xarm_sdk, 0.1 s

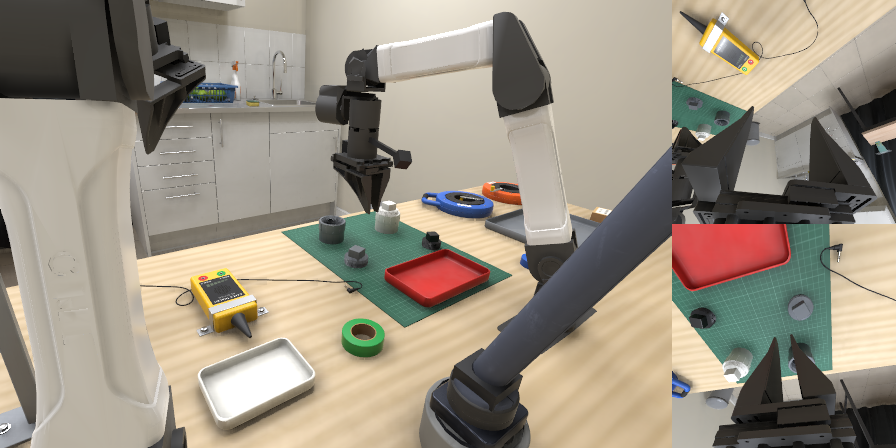R 367 -170 113, 1 -2 -100, 4 100 -2, 18. L 403 225 265, 38 -14 -92, 77 60 23, 75. Camera -121 280 352, 74 -55 -39, -58 -81 5
right.set_servo_cartesian([366.6, -170.4, 113.5, -178.9, 0.4, 177.7])
right.set_gripper_position(199)
left.set_servo_cartesian([403.4, 225.5, 264.9, 166.1, 19.3, 123.1])
left.set_gripper_position(850)

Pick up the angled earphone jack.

right.set_servo_cartesian([353.2, -141.9, 111.3, -179.1, 0.8, 176.5])
left.set_servo_cartesian([405.9, 213.4, 257.9, 164.3, 16.4, 111.0])
